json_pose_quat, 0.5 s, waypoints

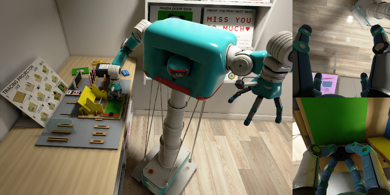R 178 -391 56, 2 -4 -100, -24 -97 3, 25, tips 0 -20 123, 19 0 124, 0 19 124, -19 0 123. L 265 390 464, 0 0 -100, 0 -100 0, 126, tips 0 73 123, 73 0 123, 0 -73 123, -73 0 123. Base. Camera 829 377 862, -61 -47 -63, -62 78 2
{"right": {"position": [0.178, -0.391, 0.056], "rotation": [0.018, 0.992, -0.121, 0.014], "gripper": 0.025, "thumb": [0.000, -0.020, 0.123], "index": [0.019, 0.000, 0.124], "middle": [0.000, 0.019, 0.124], "ring": [-0.019, 0.000, 0.123]}, "left": {"position": [0.265, 0.390, 0.464], "rotation": [0.000, -1.000, 0.000, 0.001], "gripper": 0.126, "thumb": [0.000, 0.073, 0.123], "index": [0.073, 0.000, 0.123], "middle": [0.000, -0.073, 0.123], "ring": [-0.073, 0.000, 0.123]}, "base": [0.000, 0.000, 0.000]}

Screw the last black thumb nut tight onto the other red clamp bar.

{"right": {"position": [0.179, -0.390, 0.059], "rotation": [0.034, 0.913, 0.406, 0.007], "gripper": 0.033, "thumb": [0.000, -0.023, 0.122], "index": [0.022, 0.000, 0.123], "middle": [0.000, 0.023, 0.123], "ring": [-0.022, 0.000, 0.122]}, "left": {"rotation": [0.000, -1.000, 0.000, 0.000]}}
